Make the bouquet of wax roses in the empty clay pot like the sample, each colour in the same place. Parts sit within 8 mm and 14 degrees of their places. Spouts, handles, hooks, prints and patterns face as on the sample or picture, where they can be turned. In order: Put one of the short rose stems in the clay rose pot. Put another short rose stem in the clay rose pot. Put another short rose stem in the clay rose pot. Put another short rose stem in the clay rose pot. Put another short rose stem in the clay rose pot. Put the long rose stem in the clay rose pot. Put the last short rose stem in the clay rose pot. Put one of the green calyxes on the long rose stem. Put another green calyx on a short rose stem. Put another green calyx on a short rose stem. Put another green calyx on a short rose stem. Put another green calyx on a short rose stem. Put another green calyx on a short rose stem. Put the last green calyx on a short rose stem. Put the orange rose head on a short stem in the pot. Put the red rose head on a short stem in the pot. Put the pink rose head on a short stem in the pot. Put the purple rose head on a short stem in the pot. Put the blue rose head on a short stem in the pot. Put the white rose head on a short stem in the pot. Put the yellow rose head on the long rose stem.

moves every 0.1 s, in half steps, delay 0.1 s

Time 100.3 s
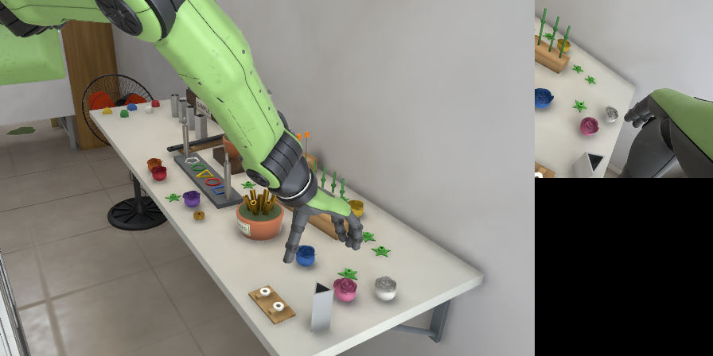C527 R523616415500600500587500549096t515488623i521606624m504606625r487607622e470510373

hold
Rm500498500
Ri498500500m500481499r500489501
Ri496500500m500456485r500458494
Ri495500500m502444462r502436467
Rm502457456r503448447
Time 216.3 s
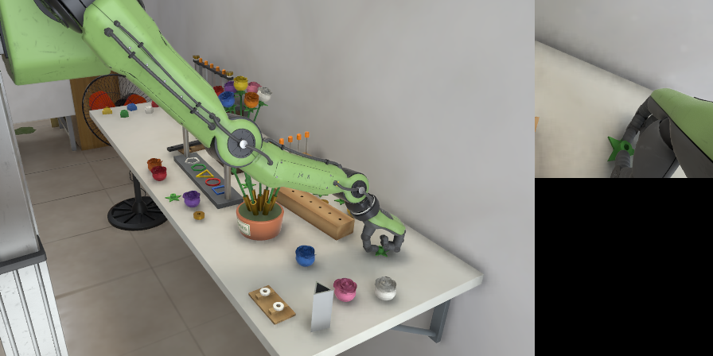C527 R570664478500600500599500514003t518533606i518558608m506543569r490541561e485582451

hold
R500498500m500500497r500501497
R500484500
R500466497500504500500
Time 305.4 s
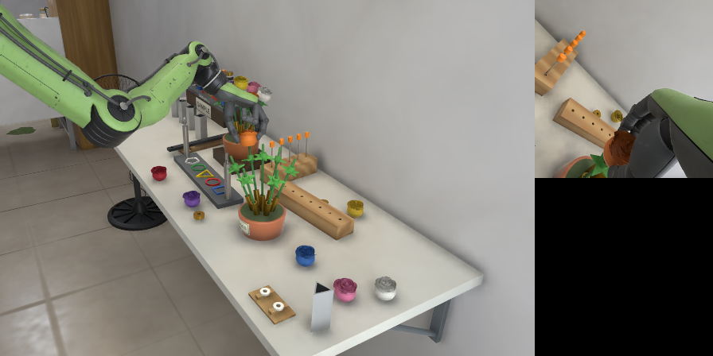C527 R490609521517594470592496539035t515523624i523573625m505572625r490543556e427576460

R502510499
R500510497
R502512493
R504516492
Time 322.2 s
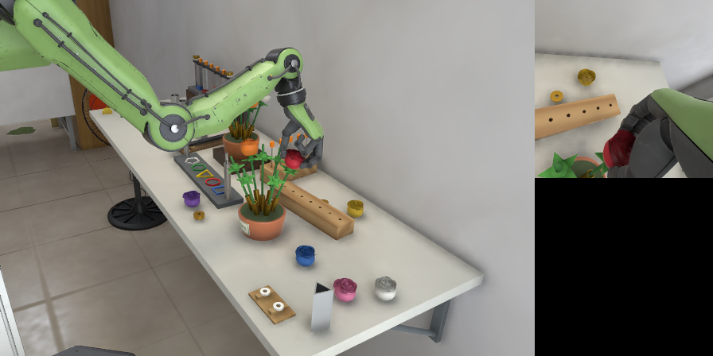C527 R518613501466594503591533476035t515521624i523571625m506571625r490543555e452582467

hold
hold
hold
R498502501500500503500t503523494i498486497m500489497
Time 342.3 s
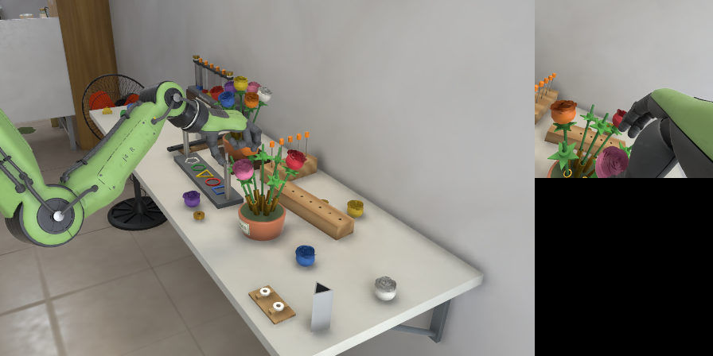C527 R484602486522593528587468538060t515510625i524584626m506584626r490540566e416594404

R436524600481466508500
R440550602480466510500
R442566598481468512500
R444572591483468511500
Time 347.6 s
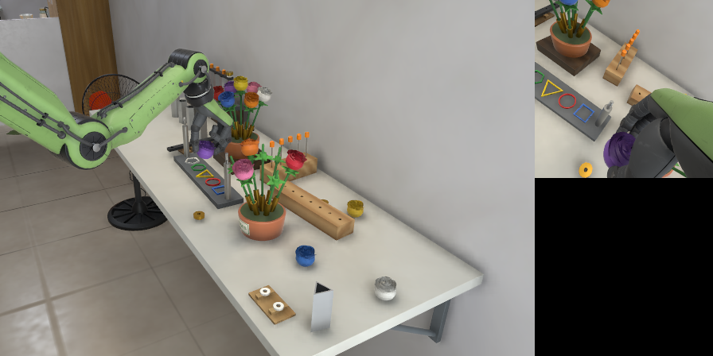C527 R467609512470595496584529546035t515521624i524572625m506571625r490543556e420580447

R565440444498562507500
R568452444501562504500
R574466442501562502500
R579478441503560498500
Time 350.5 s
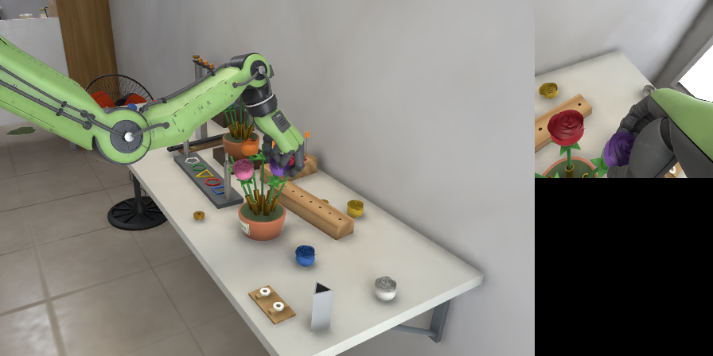C527 R508609484487594533584528453035t515522624i524572625m506571625r490543556e438573431

R496516505500496500500
R496518505500496500500
R496518505500496500500
R496516505500496500500
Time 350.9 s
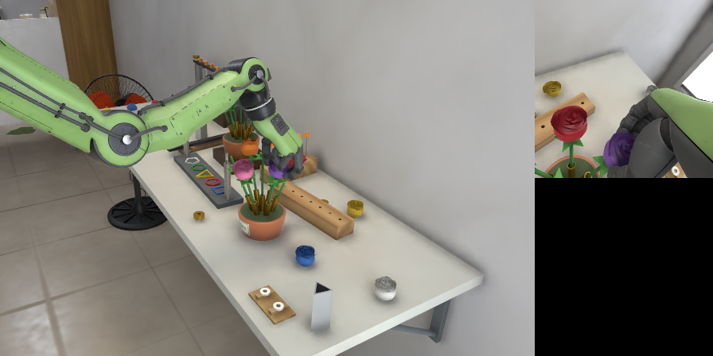C527 R508611484487594533585527455035t515522624i524572625m506571625r490543556e438574431

R496516505500496500500
R496516505500496500500
R496518505
R496518505500498500500
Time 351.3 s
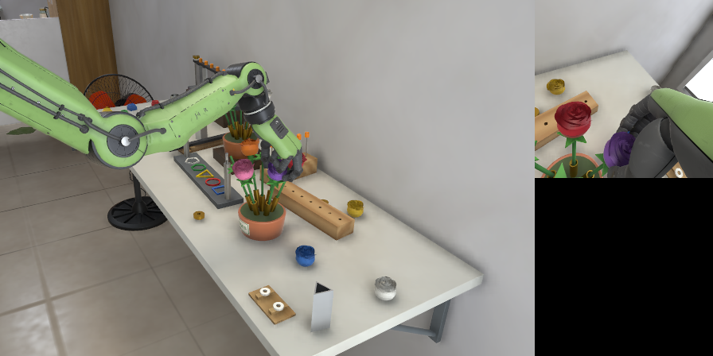C527 R507613485487594533587527458035t515522624i524572625m506571625r490543556e437575431

R497514502500498500500
R501502502500500500500
R501502502498502501500
hold
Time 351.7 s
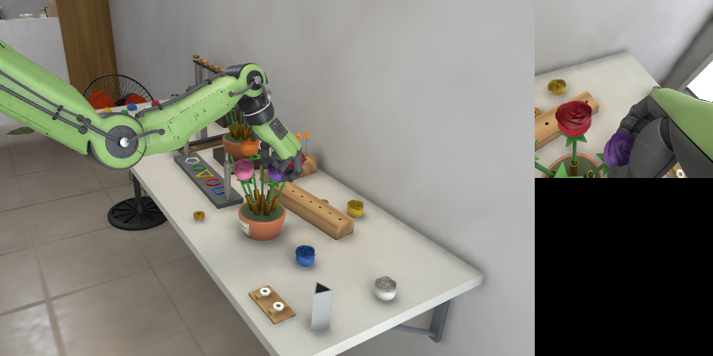C527 R508613485487594533587527458035t515521624i524571625m506571625r490543556e437575431

hold
hold
hold
hold
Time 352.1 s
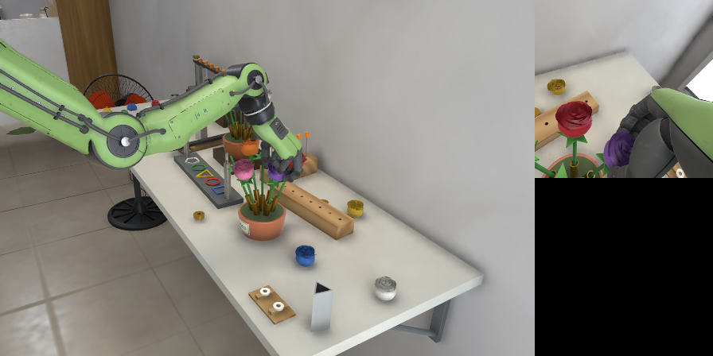C527 R508613485487594533587527458035t515521624i524571625m506571625r490543556e437575431

R498504501t503522495i498487497m500490497
R497504500t501508499i499495499m500496499
Rt500499500i500501500m500501500
Rt500498500i500502500m500502500
Rt500498500i500503500m500503500
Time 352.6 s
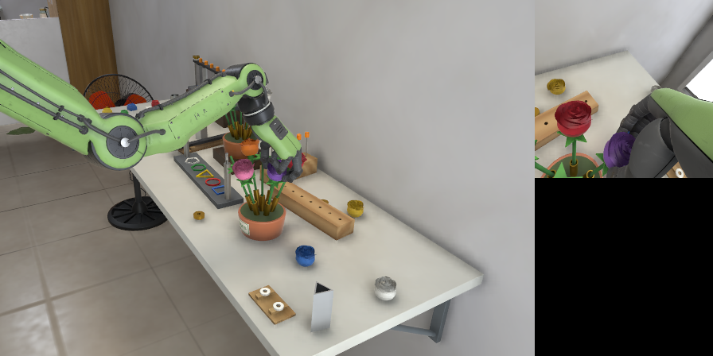C527 R507614485487594533587527458038t515519624i524573626m506572625r490543556e437575431

Rt500497500i500504500m500504500
Rt500491500i500509500m500509500r500498504
Rt500493500i500507500r500497506
Rr500498508
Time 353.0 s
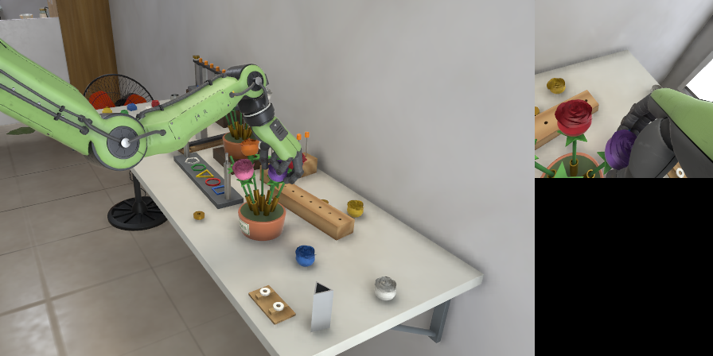C527 R507614485487594532587527458047t515516624i524578626m506577625r490542556e437575431

hold
Rr500500504
hold
Rr500500502
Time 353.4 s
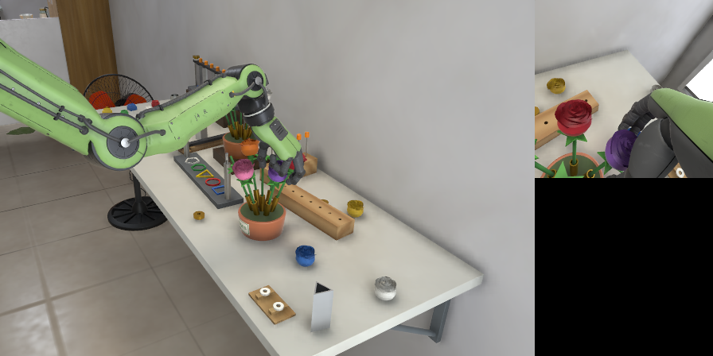C527 R507614485487594533587527458056t515511624i524582626m506582625r490540565e437575431

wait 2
R504480492500506503500
R506460485498512504500t500498500i500502500m500502500
R502446483495510504500
R494442482492500503500i500502500
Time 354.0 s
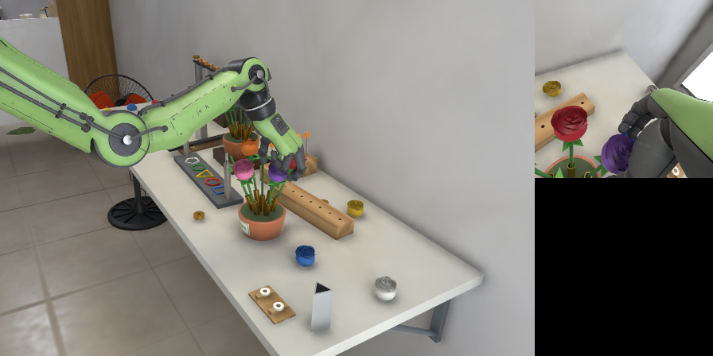C527 R508608483487594532584528453058t515510624i524583626m506583625r490540566e439573431

R474444492492482496500
R456454502493468491500
R454468506495470491500
R465476507495478494500
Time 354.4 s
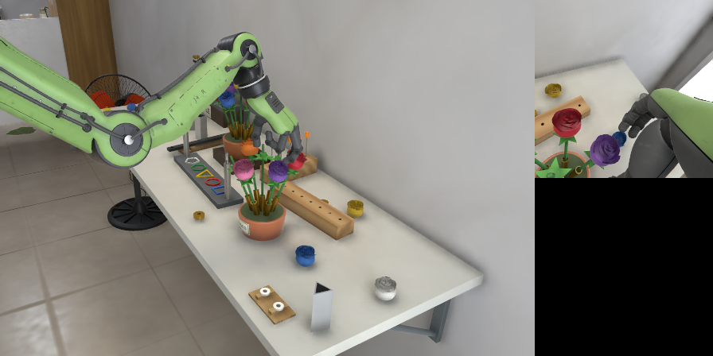C527 R503598481486595526589524462060t515509624i524584626m506584625r490540566e438575429

R481490505498486497500
R495498504
hold
hold
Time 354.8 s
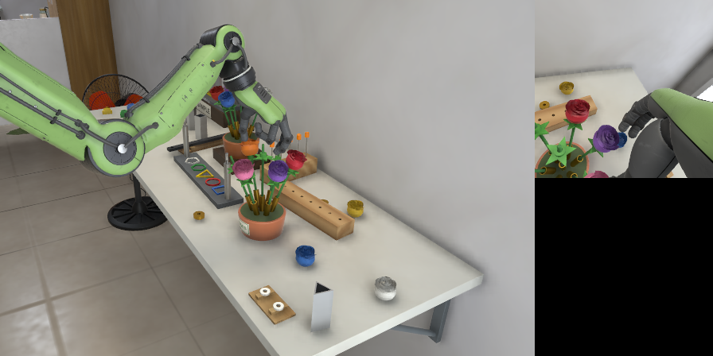C527 R499595482487596523594520472060t515509624i524584626m506584625r490540566e436577428

B500500499
B500500492
B500500483
B500500479
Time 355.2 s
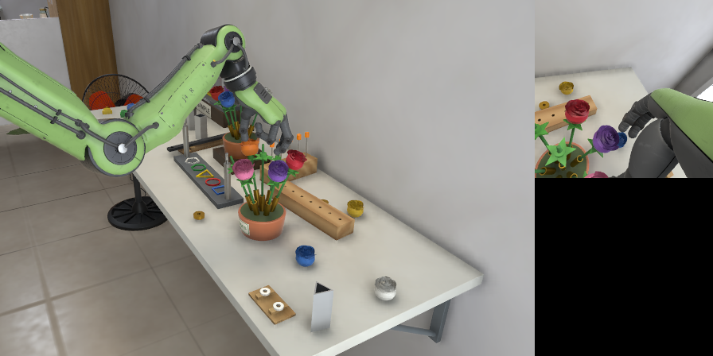C527 R499595480487596523593520470060t515509624i524584626m506584625r490540566e437577426

B501500486
B508500488
B521500478
R502502503 B537499460
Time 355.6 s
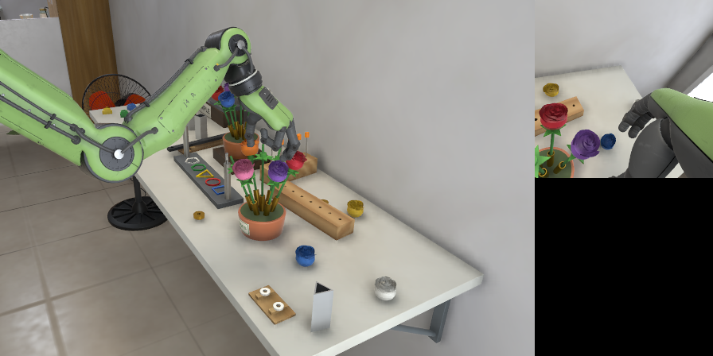C527 R502595473488596524592520467060t515509624i524584626m506584625r490540566e437577424

R508506504498502501500 B549498446
B556497438
B557497436
B554497439
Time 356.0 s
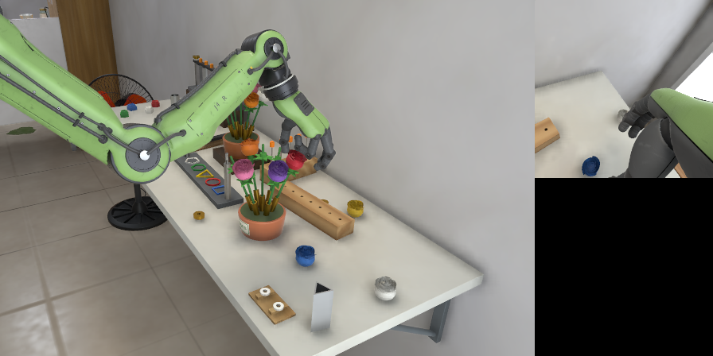C527 R522595462492596526586520453060t515509624i524584626m506584625r490540566e451577422

B547498448
B536498461
B521499477
hold
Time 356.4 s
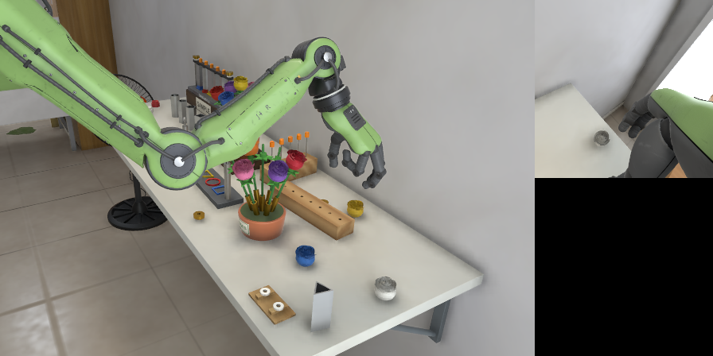C527 R543596445496596527577520439060t515509624i524584626m506584625r490540566e466577417

R492494499
hold
hold
hold
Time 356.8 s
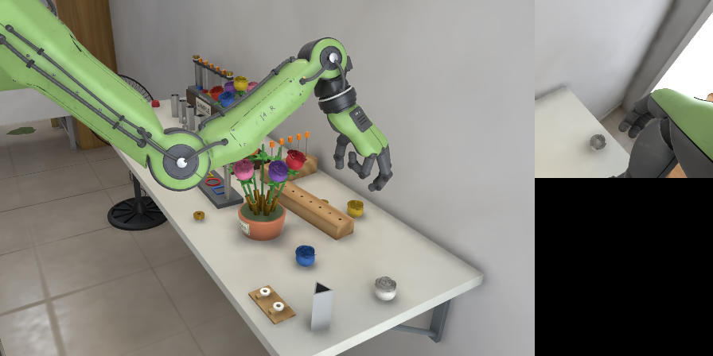C527 R542595445496596527577520439060t515509624i524584626m506584625r490540566e466577418

hold
R500500500500500500500
hold
hold
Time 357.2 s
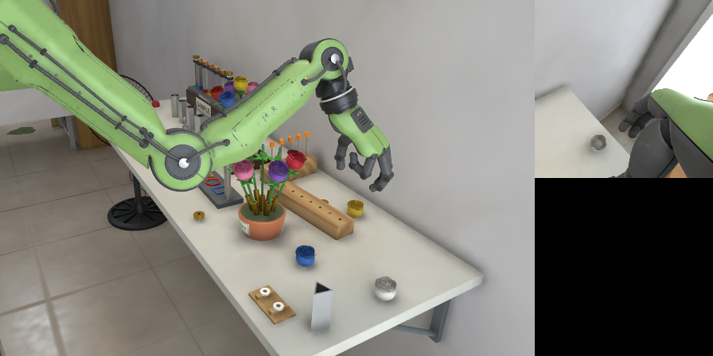C527 R543595445496596527577520439060t515509624i524584626m506584625r490540566e466577418

hold
R497518510497488500500
R492536522494476499500
R480554533493462498500
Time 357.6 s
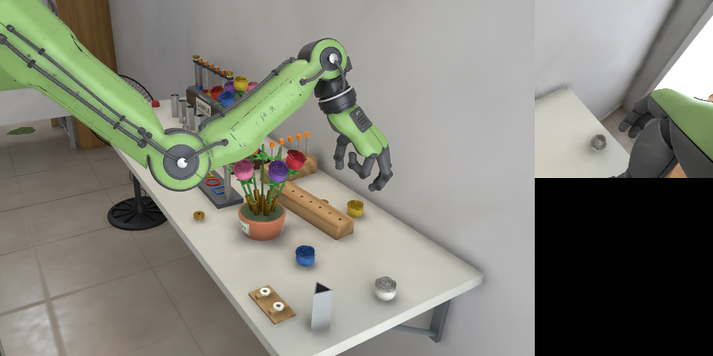C527 R542598446494597525580519443060t515509624i524584626m506584625r490540566e464579418

R473566544491452495500
R467580549489446493500
R464584551488442491500
R461590551489442489500
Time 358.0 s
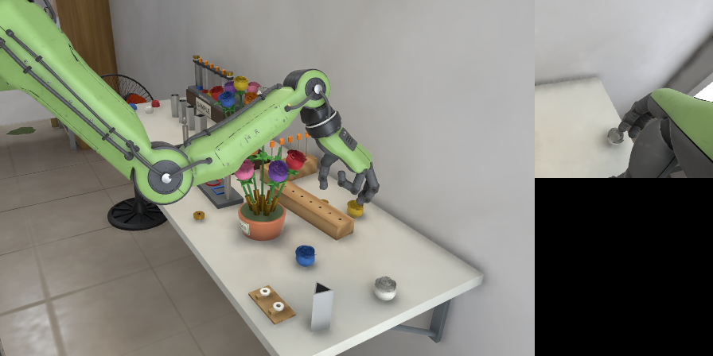C527 R536613455491598515596513474060t515509624i524584626m506584625r490540566e454587420

R458590550489444489500
R459584545490448487500
R464574541490454487500
R471558531493466491500
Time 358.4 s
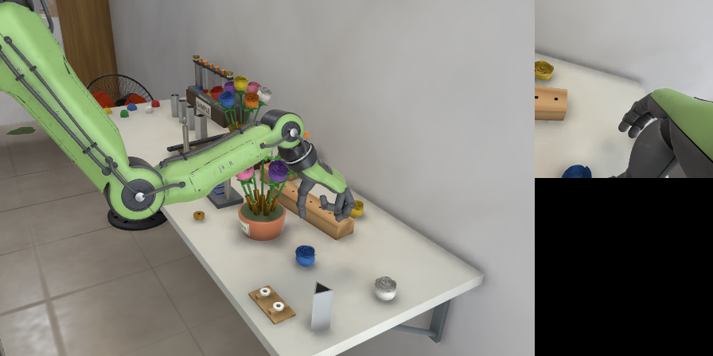C527 R529629463495600505599505510060t515509624i524584626m506584625r490540566e444593422

R479538522495478494500
R489520511498488497500
hold
hold
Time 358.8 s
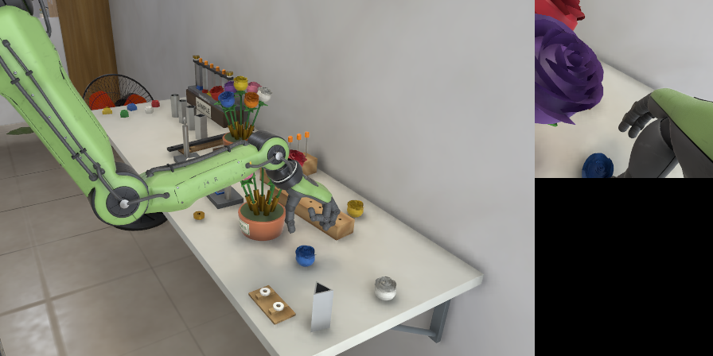C527 R524639468499600500596500529060t515509624i524584626m506584625r490540566e438596423

hold
hold
hold
R501498502
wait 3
